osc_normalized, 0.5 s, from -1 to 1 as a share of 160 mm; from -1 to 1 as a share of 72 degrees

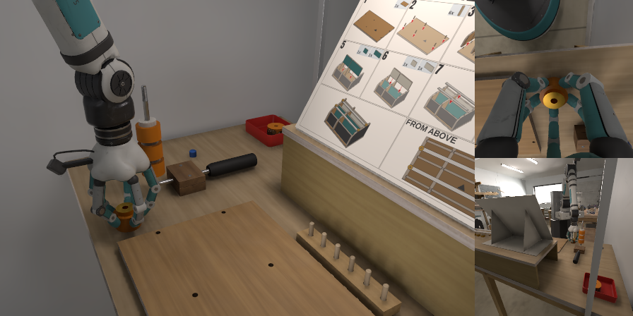R 447 -118 28, 0 0 -100, 98 -22 0, 40, tips 0 -28 146, 26 -9 146, 17 23 147, -17 22 146, -27 -10 147. Base. Camera -80 -498 455, 85 27 -45, 30 -96 0

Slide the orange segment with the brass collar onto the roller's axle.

[0.021, 0.000, 0.466, 0.000, 0.000, 0.000, 0.68, 0.000, 0.000, 0.000, 0.000, 0.000, 0.000, 0.000, 0.000, 0.000, 0.000, 0.000, 0.000, 0.000, 0.000, 0.000, 0.000, 0.000, 0.000]
